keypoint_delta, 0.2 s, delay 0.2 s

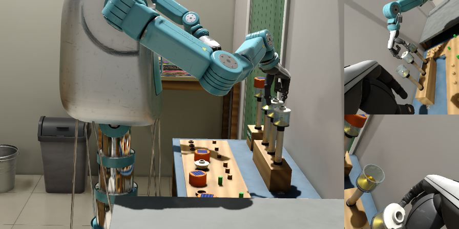R 352 384 1662, 0 100 0, 85 0 52, 29, tips 15 15 124, 15 74 125, 7 44 63. L 167 340 1949, 17 97 -20, -62 26 74, 6, tips 15 -32 124, 16 -62 126, 6 -43 74. Base. Camera 1404, 1 26 97, 100 -3 0

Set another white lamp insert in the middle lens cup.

R500502500496500498504500502t500496500i500504500m500499500 L500500500497501503503499497t500500500i500500500m500500500
